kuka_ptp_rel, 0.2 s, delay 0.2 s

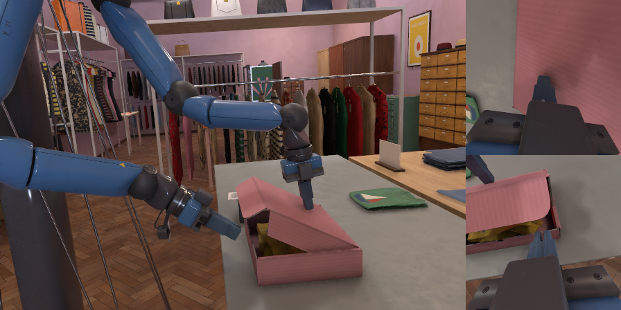R joints -33 -33 104 -56 -34 73, 362 -157 117, 82 -3 -57, -3 -100 0, 4. L joints -29 29 57 -4 -78 -61, 565 -37 122, 14 0 -99, -99 1 -14, 0. Torso joints 843. Base. Camera 325 -892 430, 6 98 -19, 99 -8 -7

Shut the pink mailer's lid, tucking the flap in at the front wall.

R: PTP_REL {A1 -0.67, A2 0.26, A3 4.31, A4 8.14, A5 -6.23, A6 -7.33}
R: GRIP(0.0)
